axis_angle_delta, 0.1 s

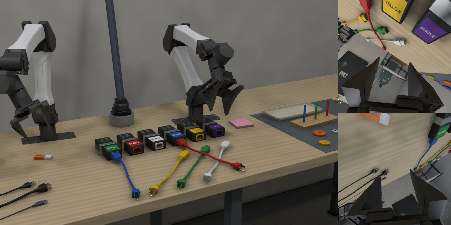R 332 -342 122, 47 36 -80, -18 93 32, 75. L 296 298 118, 74 -7 -67, -26 89 -37, 75. Camera 1884 -395 719, -90 28 -33, 31 95 -1

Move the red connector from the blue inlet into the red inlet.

left position: 0.0 -0.7 -0.3; rotation: 0.62 0.74 -0.27 1.3
